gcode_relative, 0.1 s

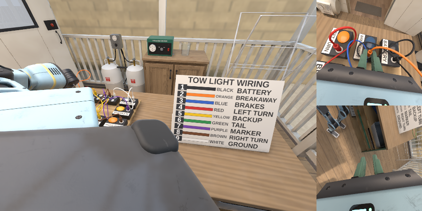R 421 -347 1113, 10 57 -81, 57 63 52, 21. L -125 879 934, -59 47 -66, 62 78 0, 13. Base. Head 63 39. Camera 137 76 1358, 35 69 -63, 89 -45 0

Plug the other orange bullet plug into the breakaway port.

T2 G91 G1 X0.0 Y0.0 Z0.0 A0.0 B0.0 C0.0 S27.0
